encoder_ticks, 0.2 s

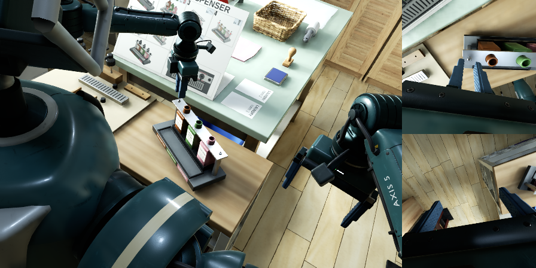R joints 110 76 -89 118 -75 106 -136, 358 -341 1079, 0 0 -100, 1 100 0, 110. L joints 88 25 -88 72 88 -90 -166, 561 135 952, 1 -1 -100, -54 -84 0, 20. Torso joints 391. Base. Camera -88 -310 1536, 64 34 -69, 59 -79 16
3304,2917,1038,3387,1191,3255,501,110,3050,2333,1047,2867,3049,1026,159,20,391,0,0,2048

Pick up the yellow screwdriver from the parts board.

3304,2916,1038,3387,1191,3255,501,110,3050,2332,1047,2866,3049,1026,159,20,391,0,0,2048
